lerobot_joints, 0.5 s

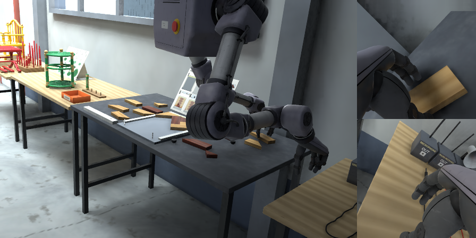R joints -37 21 129 7 -54 16, 292 -330 145, 0 0 -100, 100 0 0, 56, tips 15 11 124, 24 82 125, 5 82 125, -11 40 66, -27 38 59. L joints 26 -4 45 -6 -31 4, 625 230 29, 7 0 -100, -100 2 -7, 57, tips 15 -11 124, 24 -83 125, 5 -83 125, -11 -40 66, -27 -38 60. Torso joints 610. Base. Camera -580 -1014 613, 46 84 -30, 89 -46 7
{"right_j1.pos": -36.9, "right_j2.pos": 21.0, "right_j3.pos": 129.0, "right_j4.pos": 6.9, "right_j5.pos": -54.5, "right_j6.pos": 16.1, "right_grip.pos": 58, "right_thumb_x.pos": 15.1, "right_thumb_y.pos": 11.1, "right_thumb_z.pos": 124.0, "right_index_x.pos": 23.7, "right_index_y.pos": 81.8, "right_index_z.pos": 125.3, "right_middle_x.pos": 5.0, "right_middle_y.pos": 82.2, "right_middle_z.pos": 125.5, "right_ring_x.pos": -11.3, "right_ring_y.pos": 40.2, "right_ring_z.pos": 66.0, "right_little_x.pos": -27.1, "right_little_y.pos": 37.8, "right_little_z.pos": 59.1, "left_j1.pos": 26.4, "left_j2.pos": -3.9, "left_j3.pos": 45.5, "left_j4.pos": -6.5, "left_j5.pos": -31.0, "left_j6.pos": 3.8, "left_grip.pos": 59, "left_thumb_x.pos": 14.9, "left_thumb_y.pos": -10.7, "left_thumb_z.pos": 124.4, "left_index_x.pos": 23.7, "left_index_y.pos": -82.5, "left_index_z.pos": 125.2, "left_middle_x.pos": 5.0, "left_middle_y.pos": -82.7, "left_middle_z.pos": 125.3, "left_ring_x.pos": -11.3, "left_ring_y.pos": -40.1, "left_ring_z.pos": 65.7, "left_little_x.pos": -27.1, "left_little_y.pos": -37.7, "left_little_z.pos": 59.6, "t1.pos": 610.0, "forward.pos": 0.0, "left.pos": 0.0, "turn_left.pos": 0.0}

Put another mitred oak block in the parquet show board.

{"right_j1.pos": -36.9, "right_j2.pos": 21.0, "right_j3.pos": 129.0, "right_j4.pos": 6.9, "right_j5.pos": -54.5, "right_j6.pos": 16.1, "right_grip.pos": 59, "right_thumb_x.pos": 14.7, "right_thumb_y.pos": 11.1, "right_thumb_z.pos": 124.0, "right_index_x.pos": 23.3, "right_index_y.pos": 81.6, "right_index_z.pos": 125.3, "right_middle_x.pos": 5.0, "right_middle_y.pos": 81.6, "right_middle_z.pos": 125.5, "right_ring_x.pos": -11.4, "right_ring_y.pos": 40.1, "right_ring_z.pos": 65.8, "right_little_x.pos": -27.3, "right_little_y.pos": 37.8, "right_little_z.pos": 58.7, "left_j1.pos": 27.6, "left_j2.pos": -3.8, "left_j3.pos": 41.1, "left_j4.pos": -7.3, "left_j5.pos": -27.9, "left_j6.pos": 5.0, "left_grip.pos": 46, "left_thumb_x.pos": 14.9, "left_thumb_y.pos": -16.3, "left_thumb_z.pos": 123.9, "left_index_x.pos": 23.5, "left_index_y.pos": -74.8, "left_index_z.pos": 125.2, "left_middle_x.pos": 5.0, "left_middle_y.pos": -75.6, "left_middle_z.pos": 124.9, "left_ring_x.pos": -11.3, "left_ring_y.pos": -40.1, "left_ring_z.pos": 66.6, "left_little_x.pos": -27.1, "left_little_y.pos": -37.2, "left_little_z.pos": 59.8, "t1.pos": 610.0, "forward.pos": 0.0, "left.pos": 0.0, "turn_left.pos": 0.0}
